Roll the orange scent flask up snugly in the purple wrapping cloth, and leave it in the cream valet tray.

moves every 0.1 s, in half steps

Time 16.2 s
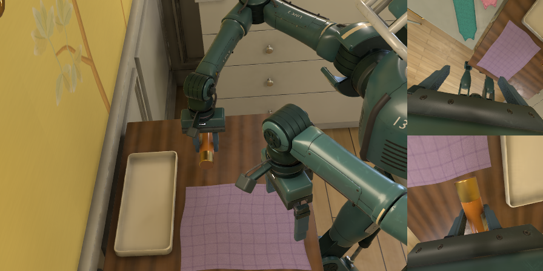C544 R478760505500600500400500503039e517689570 L520703407499600500467500594110e572661354

R511500390e443480422
R509500390e447486419
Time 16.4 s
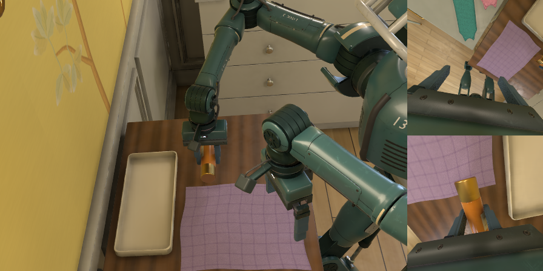C544 R479760493500600500400500503039e511687562 L520703407499600500467500594110e572660354

R509502390e451490413
R509502390e458490409
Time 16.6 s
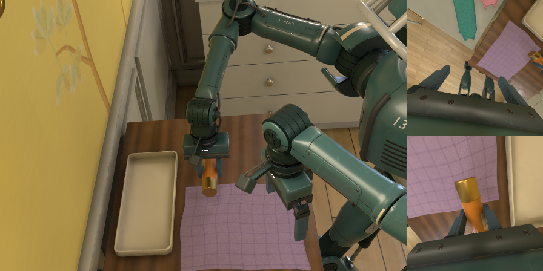C544 R480761482500600500400500503039e505686552 L520704407499600500467500594110e572661354

R511502392
R510506396
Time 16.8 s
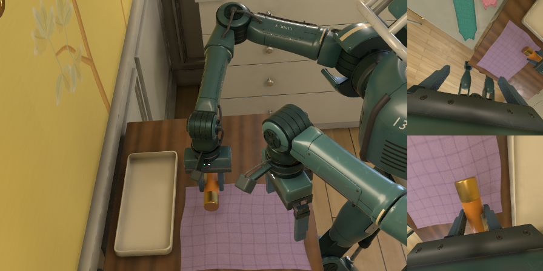C544 R482761471500600500400500503039e501685542 L520703407499600500467500594110e572661354

R510516406
R507536426
